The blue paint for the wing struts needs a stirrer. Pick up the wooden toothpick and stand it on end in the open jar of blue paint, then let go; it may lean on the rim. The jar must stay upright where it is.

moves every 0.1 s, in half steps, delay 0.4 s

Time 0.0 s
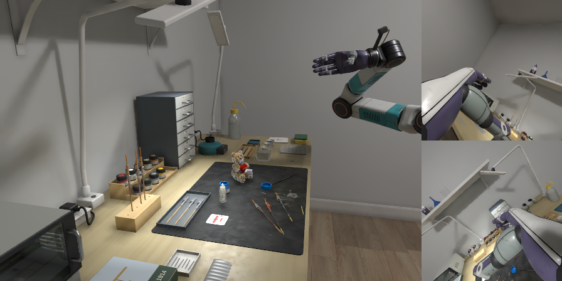C515 R598507517423518439438500579093t515490622i521603619m504605623r487605619l472601598e645553587 L615522400417511554553541574093t515510622i521397619m504395623r487394619l472399598e683607372

hold
Rm500499500
Ri498500500m500485501r500493502l500498501
Ri496500500m500461494r500464501l501481507
Ri495500500m501442477r501442485l504457503
Rm502448465r503438464l509439482
Rm502469470r504460461l509450468
Ri499500500m501488483r503482471l507473470
Rm501496493r501495487l503492483
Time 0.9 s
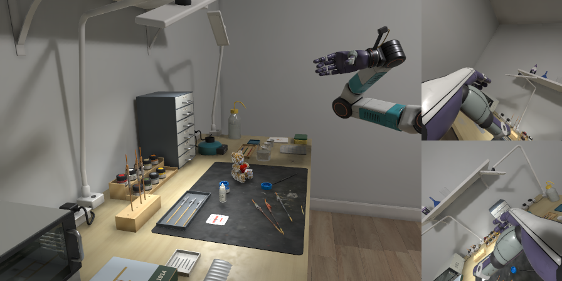C515 R598507517423518439438501579086t515490622i519603619m504579622r487585623l472591603e645553587 L615522400417511554553541574093t515510622i521397619m504395623r487394619l472399598e683607372

Rr500499494
R494508499502500498500t500504500i500497501r500500497l501499497
R484522497507498495500t500508500i500494502
R471542489513496489500t500510500i499491503l501500499
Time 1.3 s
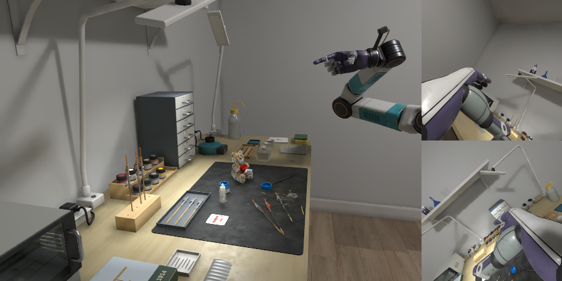C515 R598507517423518439438501579065t515490622i516603619m506537589r491532582l481534575e645553587 L615522400417511554553541574093t515510622i521397619m504395623r487394619l472399598e683607372

R460562482520496484500t500511500i499490503 L502498500
R456576474524492480500t500510496i499489497
R455582466528490481500t500512489i500489491
R460582460530488481500t500510487i501489485
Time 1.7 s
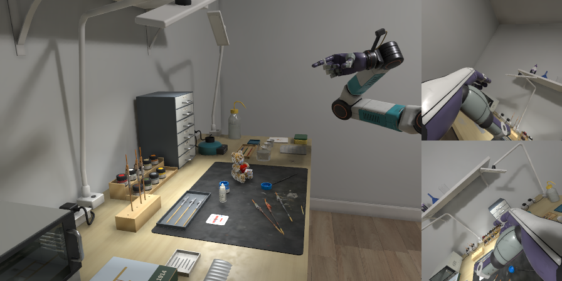C515 R594513516425525439437499578055t515497622i516598620m506536587r491532578l481532571e644555586 L615523400417511554553541574093t515510622i521397619m504395623r487394619l472399598e683607372

R464580452528486483500t501509488i502490486
R469576449528486485500t501508492i502490491
R475574447530484485500t501509495i501490497
R481570444529484487500t501510497i501491499
